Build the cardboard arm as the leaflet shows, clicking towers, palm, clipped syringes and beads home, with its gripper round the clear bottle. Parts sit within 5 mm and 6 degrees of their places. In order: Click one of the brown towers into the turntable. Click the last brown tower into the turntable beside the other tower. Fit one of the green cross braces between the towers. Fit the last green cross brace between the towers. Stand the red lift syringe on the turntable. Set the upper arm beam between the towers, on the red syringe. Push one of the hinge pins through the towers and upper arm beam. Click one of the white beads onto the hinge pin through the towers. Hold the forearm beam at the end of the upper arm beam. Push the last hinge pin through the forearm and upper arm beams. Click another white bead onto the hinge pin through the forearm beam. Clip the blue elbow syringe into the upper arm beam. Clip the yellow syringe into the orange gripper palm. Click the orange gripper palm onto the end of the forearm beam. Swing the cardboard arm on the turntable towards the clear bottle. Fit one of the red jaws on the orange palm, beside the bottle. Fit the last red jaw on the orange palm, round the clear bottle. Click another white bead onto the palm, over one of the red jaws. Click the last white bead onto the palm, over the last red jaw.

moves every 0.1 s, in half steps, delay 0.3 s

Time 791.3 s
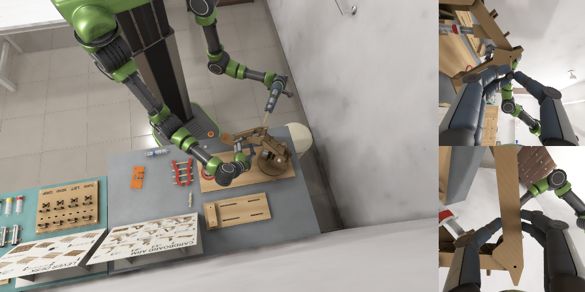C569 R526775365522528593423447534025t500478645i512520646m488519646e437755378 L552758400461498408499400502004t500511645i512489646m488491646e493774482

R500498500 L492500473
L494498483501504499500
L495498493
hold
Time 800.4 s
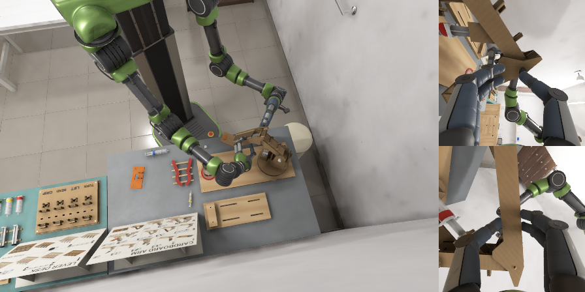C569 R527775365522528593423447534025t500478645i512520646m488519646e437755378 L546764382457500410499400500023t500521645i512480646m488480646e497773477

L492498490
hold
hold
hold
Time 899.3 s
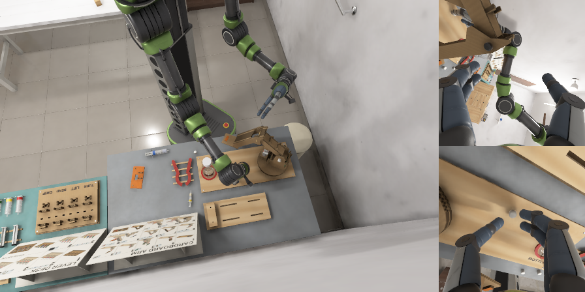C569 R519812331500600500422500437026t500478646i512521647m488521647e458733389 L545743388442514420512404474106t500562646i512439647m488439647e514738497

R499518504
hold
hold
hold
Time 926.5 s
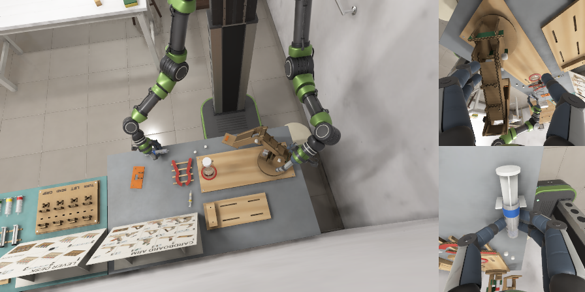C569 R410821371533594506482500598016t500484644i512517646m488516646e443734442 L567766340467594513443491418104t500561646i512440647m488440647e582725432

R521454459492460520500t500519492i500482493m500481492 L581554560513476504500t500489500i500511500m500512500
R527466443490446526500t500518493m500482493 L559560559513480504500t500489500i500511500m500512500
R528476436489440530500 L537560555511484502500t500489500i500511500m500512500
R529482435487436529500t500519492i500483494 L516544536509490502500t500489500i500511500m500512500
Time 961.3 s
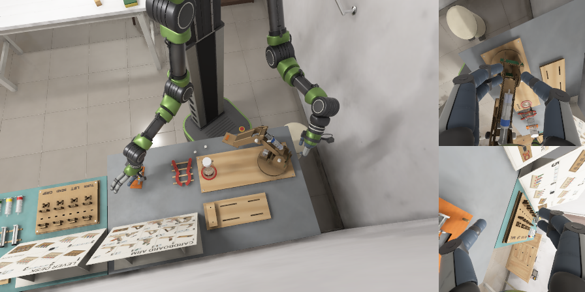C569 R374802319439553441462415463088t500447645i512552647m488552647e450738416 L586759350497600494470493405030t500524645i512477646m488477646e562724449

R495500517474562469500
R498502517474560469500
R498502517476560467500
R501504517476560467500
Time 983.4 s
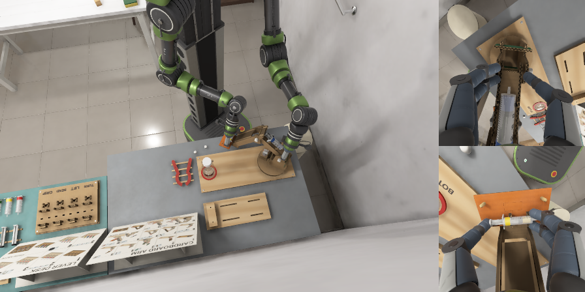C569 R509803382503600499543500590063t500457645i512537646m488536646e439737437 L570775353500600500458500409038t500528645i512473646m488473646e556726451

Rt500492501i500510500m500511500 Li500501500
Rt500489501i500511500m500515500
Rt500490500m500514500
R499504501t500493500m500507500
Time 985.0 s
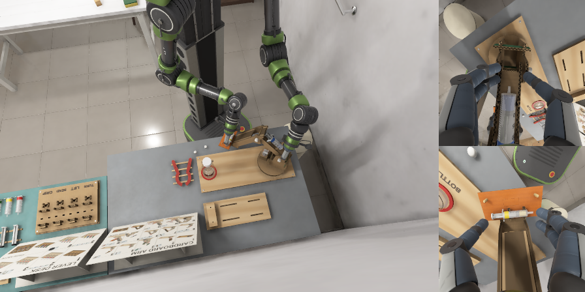C569 R509796382503600499543499590082t500450646i512549647m488549647e438737438 L570775353499600498457498410037t500528645i512474646m488473646e556727453

Lt500500501
L499504504
L500500506499500501500t500501501
L500496506496500502500
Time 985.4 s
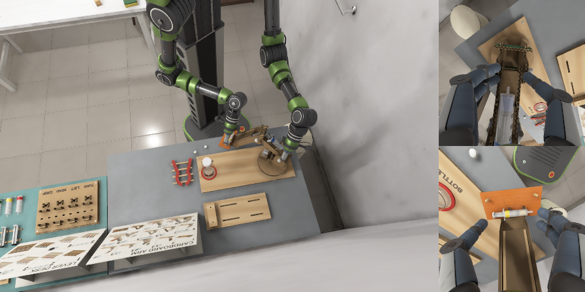C569 R509795382503600499543499590084t500449646i512550647m488550647e438737438 L570775352501600503458503409038t500527645i512473646m488472647e555726450

L500492506496500502500
L500490506496500502500m500499500
hold
L500496503m500501499
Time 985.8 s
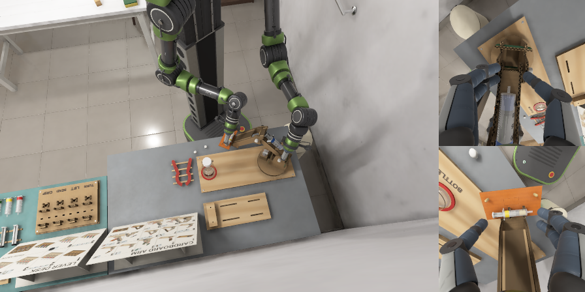C569 R509795382503600499543499590084t500449646i512550647m488550647e438737438 L570775353501600502458502409038t500528646i512473646m488472647e555726451

hold
Lm500501500
hold
hold
hold
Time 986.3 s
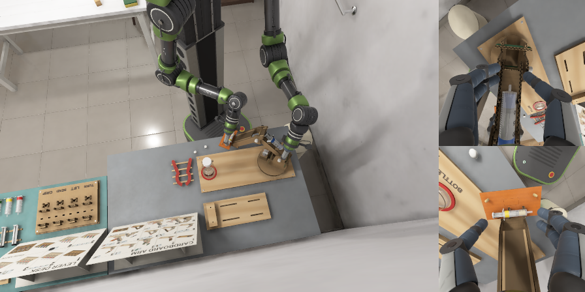C569 R509795382503600499543499590084t500449646i512550647m488550647e438736438 L570774353500600501458501409038t500528646i512473646m488472647e555726452

R483500539508508494500 L509474508
R468504577518514489500 L525454517500498500500
R460516604526518486500 L560454535499496499500
R466532609531518487500 L592472554500492497500
R481548604532518486500 L615488564500490497500
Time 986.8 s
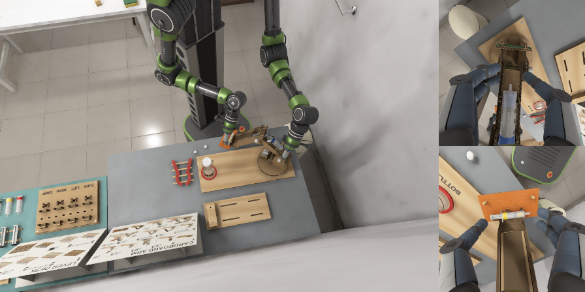C569 R507796387506600503546494589084t500449646i512550647m488550647e434735439 L572771353500600501458501409038t500528646i512473646m488473647e556726452

R502560599532516486500 L626494569501490499500
R523568594533516484500 L629496569501490499500
R541572589533514481500 L628496570500490497500
R556570584535514483500 L627496572500490497500
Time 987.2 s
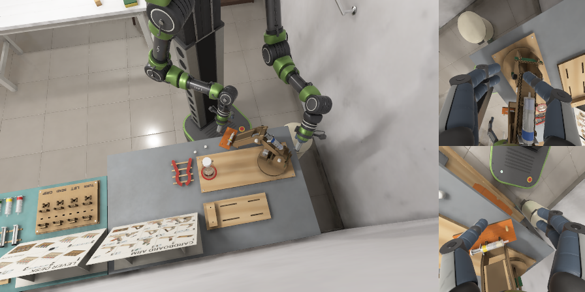C569 R503803405515597520553475581084t500449646i512550647m488550647e425732441 L589767363501600500463501407038t500528646i512473646m488473647e561728457

R562564578532512486500 L627494572500488497500
R548542554522508490500 L627494572500488497500
L627494572501490496500
R510506509 L625494570501490496500
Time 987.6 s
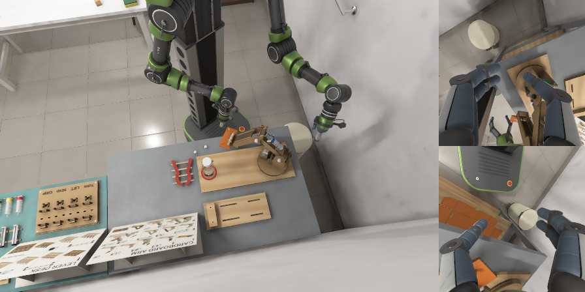C569 R510813418525591534556458571084t500449646i512550647m488550647e425733438 L608767373502600500467501405038t500528646i512473646m488473647e566729460

L625494570501490496500
R499500501501500499500 L625494570500488497500
R499500501 L625494570500488497500
L626494569500490497500
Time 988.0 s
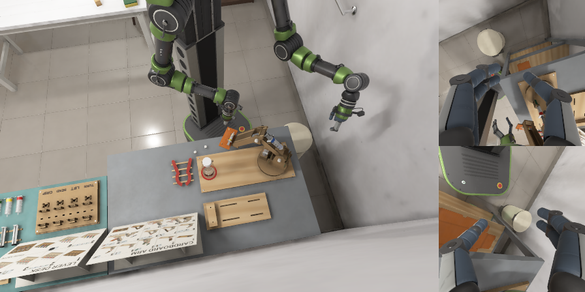C569 R515817424528587540557451566084t500449646i512550647m488550647e429734435 L633766387504600501474502403038t500528646i512473646m488473647e576727464

L628494570501490496500
L628494570501490496500
L625494570500488497500
L625492570500488497500
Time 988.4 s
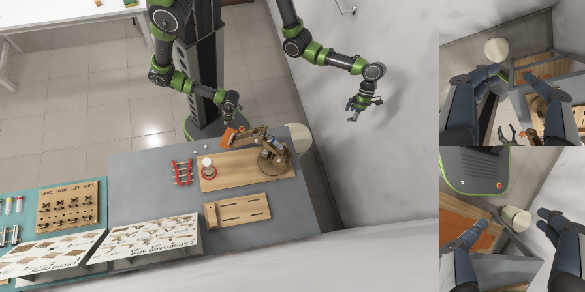C569 R515817424529587540556450566084t500449646i512550647m488550647e429734436 L655765398505600501481502402038t500528646i512473646m488473647e587722466

L618492567500490497500
L583494548
L541496526
L510498509500498497500
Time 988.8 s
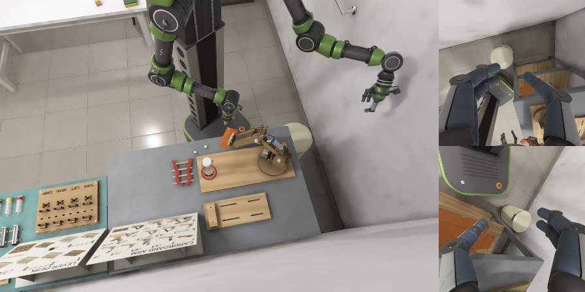C569 R515817424529587540556451566084t500449646i512550647m488550647e429734436 L677765410506600501487502401038t500528646i512473646m488473647e599715468

hold
L497496500
hold
hold
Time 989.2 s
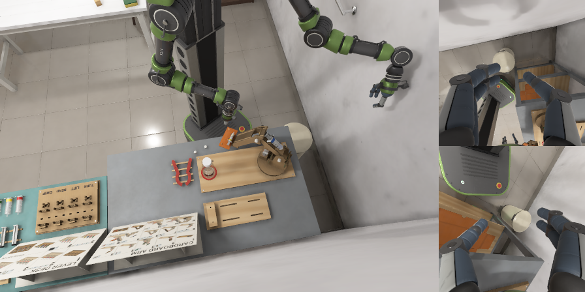C569 R515817424529587540556451566084t500449646i512550647m488550647e429734436 L682765414507600501489502401038t500528646i512473646m488473647e603712468

hold
R497500500 L496498499
hold
hold
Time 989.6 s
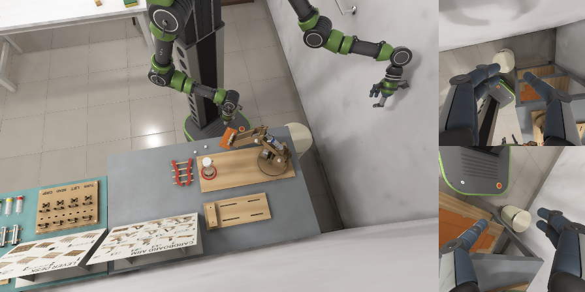C569 R515817424529587540556451566084t500449646i512550647m488550647e429734436 L682764413507600501489502401038t500528646i512473646m488473647e603712468

hold
hold
hold
B499498499
B497492493
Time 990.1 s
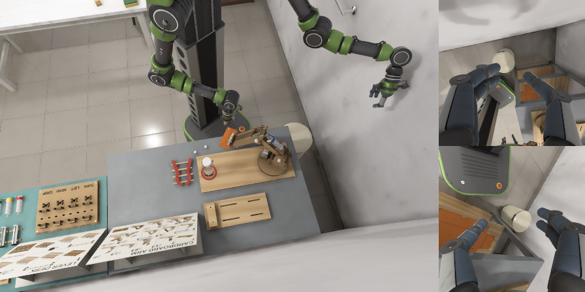C569 R514817424529587540556451566084t500449646i512550647m488550647e429734436 L682764413507600501489502401038t500528646i512473646m488473647e602712468

B493483485
B489473478
B486464471
B483457465
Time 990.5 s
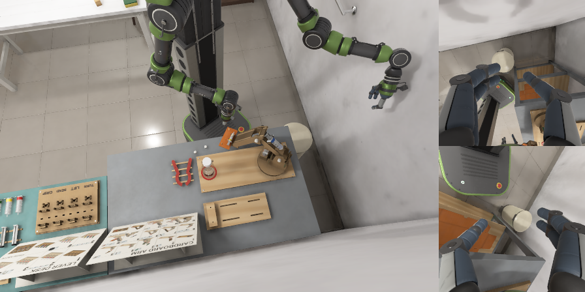C569 R511817422529587540558451565084t500449646i512550647m488550647e424734436 L678765408506600501487502401038t500528646i512473646m488473647e598712465

B479451459
B477446455
B475443451
B474441449
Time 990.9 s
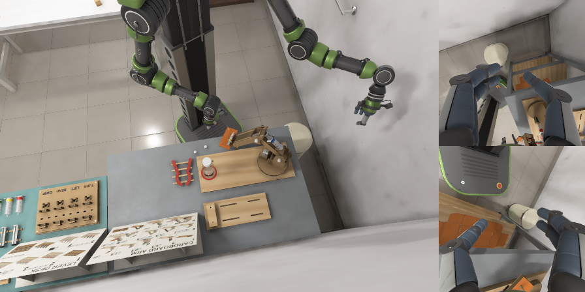C569 R484817414534587536564450558084t500449646i512550647m488550647e401734438 L649764382507600501476502403038t500528646i512473646m488473647e577713448

B473439448
B474439448
B474440449
B476443452
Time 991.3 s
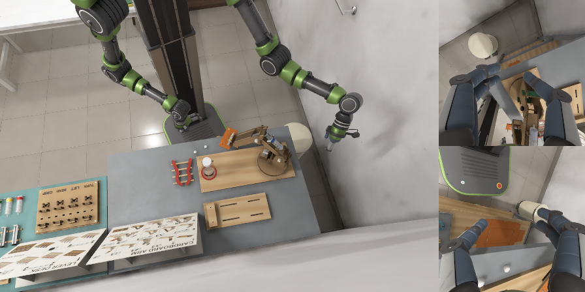C569 R447817409539587531573451548084t500449646i512550647m488550647e368734444 L605765352507600499462502408038t500528646i512473646m488473647e544712427

B478447456
B480453460
B483460466
B487467472
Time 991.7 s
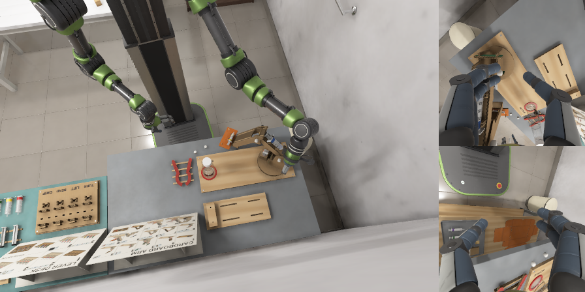C569 R410817408543587525579450536084t500449646i512550647m488550647e338734455 L558764329507600499448503414038t500528646i512473646m488473647e509712412

B490475479
B494484487
B497494495
hold
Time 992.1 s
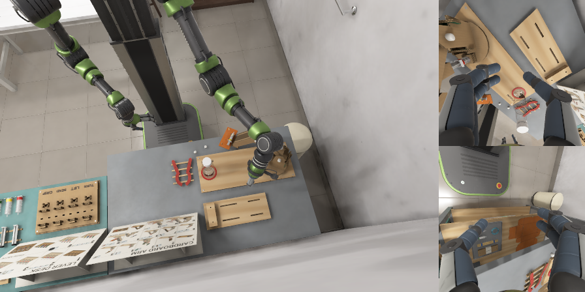C569 R389817411545587521582450529084t500449646i512550647m488550647e321734464 L528764319507600498441503419038t500528646i512473646m488473647e488712406

hold
hold
hold
hold
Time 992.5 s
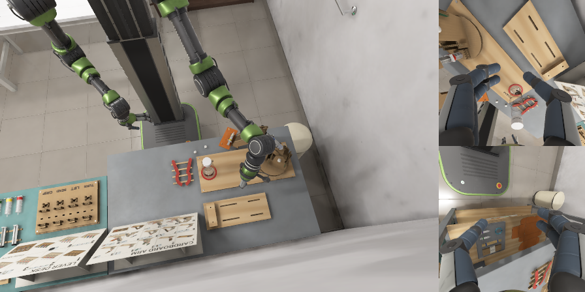C569 R387817412545587520582451529084t500449646i512550647m488550647e319734465 L526765318507600498440502420038t500528646i512473646m488473647e486712406

L534494522500496500500
L578494542501492501500
L616490557500488503500
L625484559499488501500
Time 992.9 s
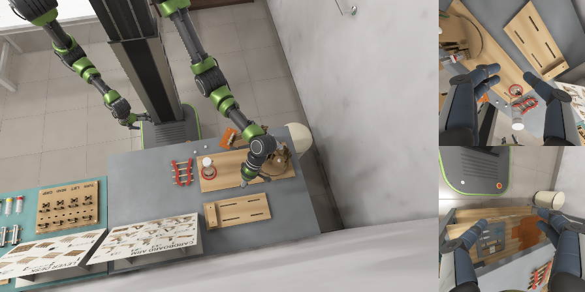C569 R387817412545587520582450529084t500449646i512550647m488550647e319734465 L527764319507600498440502420038t500528646i512473646m488473647e486712406

L625476559497488500500
L620472561497488497500
L612476570497488497500
L604488579499488499500
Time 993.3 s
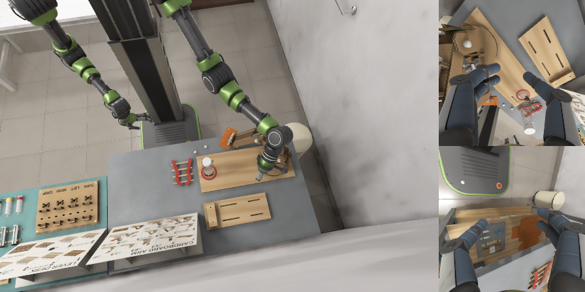C569 R387817412545587520582451529084t500449646i512550647m488550647e319734465 L548762328506600498446501416038t500528646i512473646m488473647e496708409

L585510585500488503500
L565528586502488507500
L538542580505490510500
L517544567505492510500
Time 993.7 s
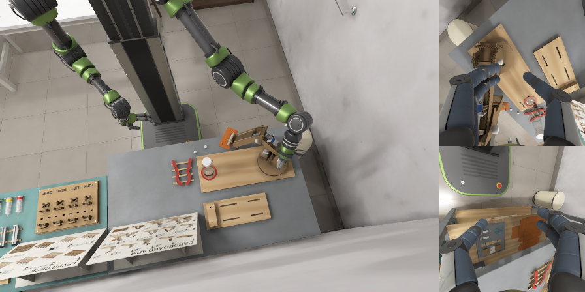C569 R387817412545587520582450529084t500449646i512550647m488550647e319734465 L566760340506600497452500412038t500528646i512473646m488473647e505704414

L502532545
hold
hold
hold
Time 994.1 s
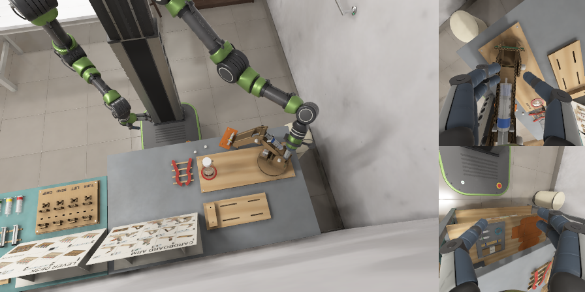C569 R387817412545587520582451529084t500449646i512550647m488550647e319734465 L571768352501600499457500410038t500528646i512473646m488473647e508705419

hold
hold
hold
L494514500
L493530499503498500500
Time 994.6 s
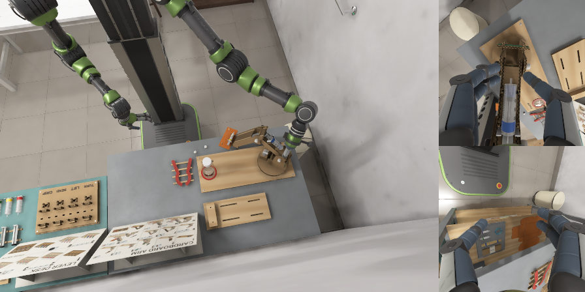C569 R387817412545587520582451529084t500449646i512550647m488550647e319734465 L571768353500600500457500410038t500528646i512473646m488473647e508706419

L493536499
L494528500
L496520502
L497516503
hold
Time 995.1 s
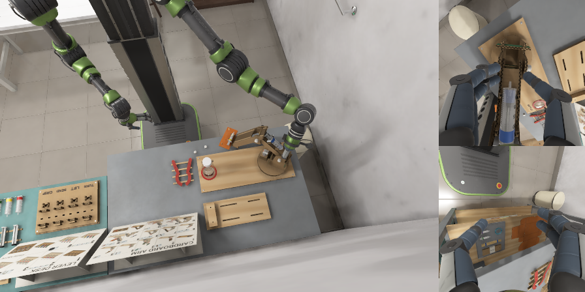C569 R387817412545587520582451529084t500449646i512550647m488550647e319734465 L570772353500600501458501409038t500528646i512473646m488473647e508705419

hold
hold
hold
L499504504500490500500
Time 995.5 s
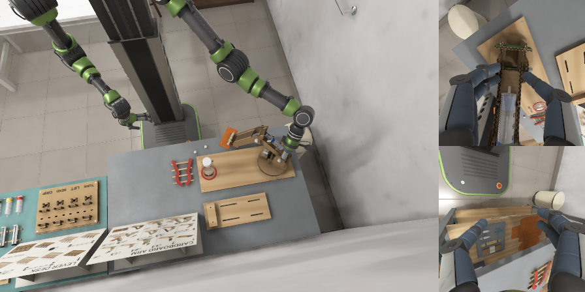C569 R387817412545587520582451529084t500449646i512550647m488550647e319734465 L570775353500600501458501409038t500528646i512473646m488473646e509704418

L499504507500480500500
L499504510499472501500
L498504511499468501500
L498504511499468501500t500499499
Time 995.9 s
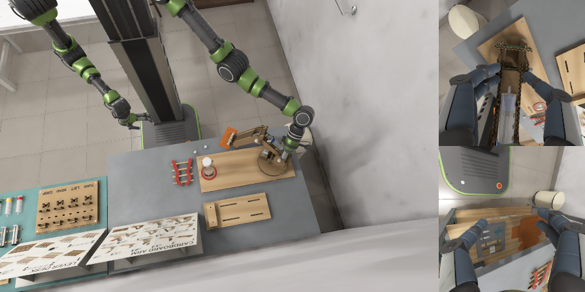C569 R387817412545587520582451529084t500449646i512550647m488550647e319734465 L570775353501600501459501409038t500528646i512473646m488473646e508704418

L498504511500468500500
L496504510499468499500
L496504510499468499500i500500501
L495504512500466500500
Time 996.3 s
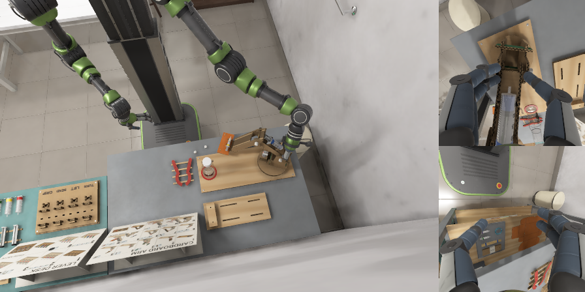C569 R387817412545587520582451529084t500449646i512550647m488550647e319734465 L571775354500600501477501403038t500529646i512473646m488473646e505710421

L495504512500466500500
L495504512499468501500
L495504512499468501500
L495504512500468500500i500499500m500498500
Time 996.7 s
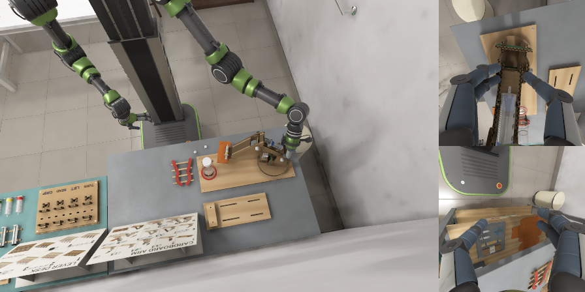C569 R387817412545587520582451529084t500449646i512550647m488550647e319734465 L571775355500600501496501400038t500529645i512474647m488474646e501714423

L493504510500470500500
L495504509500478500500i500498501
Lt500498501m500498501
Li500498501
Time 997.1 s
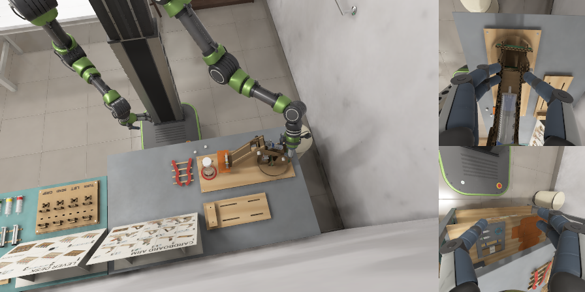C569 R387817412545587520582451529084t500449646i512550647m488550647e319734465 L571775356500600501515501401038t500529645i512474647m488474646e498717425

hold
hold
hold
hold
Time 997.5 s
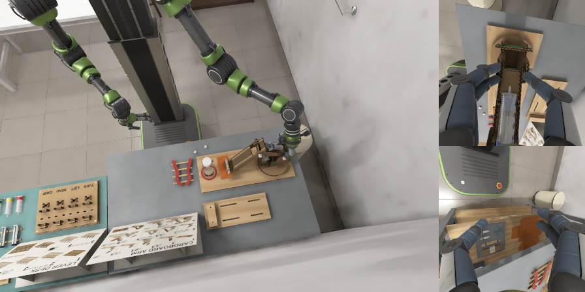C569 R387817412545587520582451529084t500449646i512550647m488550647e319734465 L571775357500600501522501402038t500528646i512473647m488472647e497718425

L496506504500502500500i500498500m500499500
Lm500500499
L496506504501502501500t500499499m500501500
L496506504501502501500
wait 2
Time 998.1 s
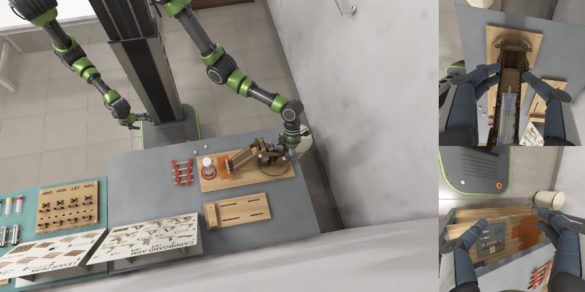C569 R387817412545587520582451529084t500449646i512550647m488550647e319734465 L571775357500600500521500402038t500528646i512473647m488472646e497718425

L496504504500502500500
L496504504500504500500
hold
L497504503
hold
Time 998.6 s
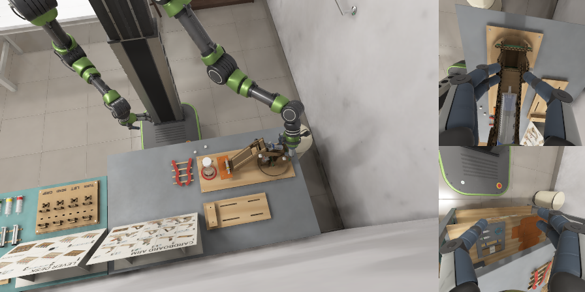C569 R387817412545587520582451529084t500449646i512550647m488550647e319734465 L571775357500600501520501402038t500528645i512473647m488473646e498717425

hold
L497504503500502500500t500499500
L497504503500504500500
hold
hold
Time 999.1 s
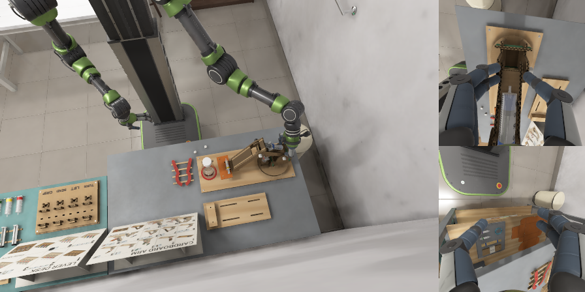C569 R387817412545587520582451529084t500449646i512550647m488550647e319734465 L571775357500600501519501402038t500528645i512473647m488473647e498717425

hold
hold
L497506506496500499500
L497506506493500499500
L497506506493500499500
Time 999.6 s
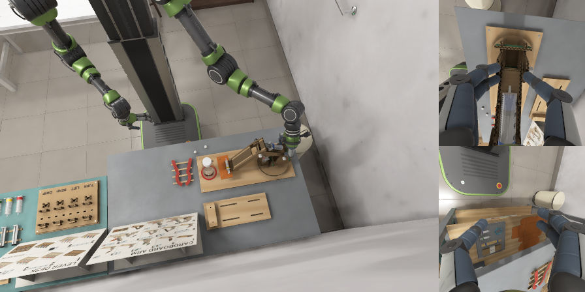C569 R387817412545587520582451529084t500449646i512550647m488550647e319734465 L570775357500600501517501401038t500528645i512473647m488473647e498717425

hold
L499506501501500501500t500501501i500499501
L499506501506500503500t500501500
L497506500509500502500
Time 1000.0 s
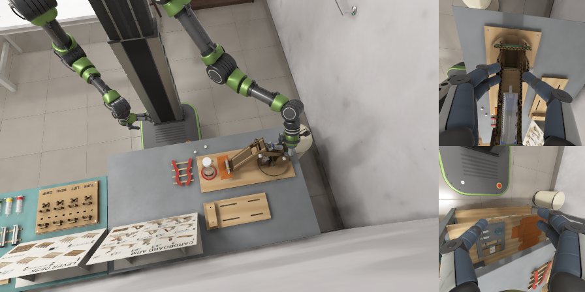C569 R387817412545587520582450529084t500449646i512550647m488550647e319734465 L570775357500600498517498401037t500527645i512473646m488473646e497718426

L497506500510500501500
hold
hold
L497502506t500502501
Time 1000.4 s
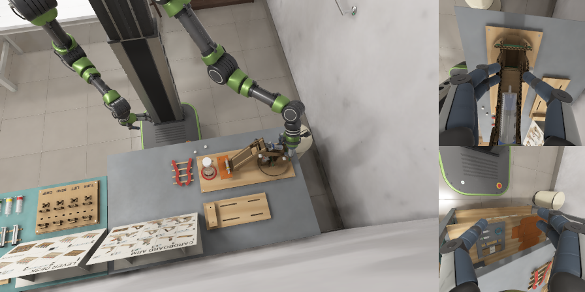C569 R387817412545587520582451529084t500449646i512550647m488550647e319734465 L570775356499600502517502402037t500527645i512472647m488473647e499716424

L497498506499500501500i500501499
L497494506497500500500t500502501
L497492503496500499500
L497490503t500501501
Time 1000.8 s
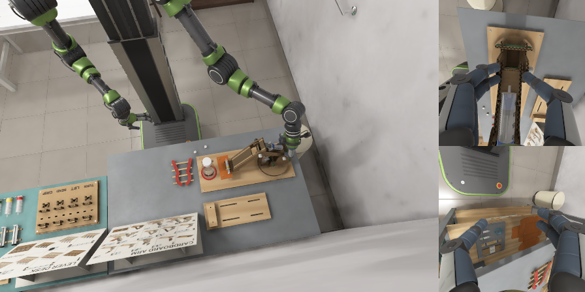C569 R387817412545587520582451529084t500449646i512550647m488550647e319734465 L570775357500600503517503402038t500528645i512472647m488473647e499716424

hold
Lt500499500
hold
hold
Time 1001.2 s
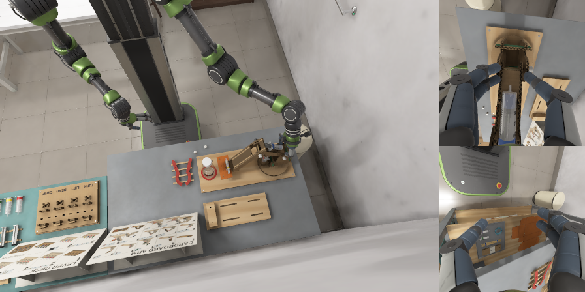C569 R387817412545587520582451529084t500449646i512550647m488550647e319734465 L570774357500600501517501401039t500529646i512473646m488473647e498717425

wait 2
L504468504
L509444505500500497500
L509446505
hold
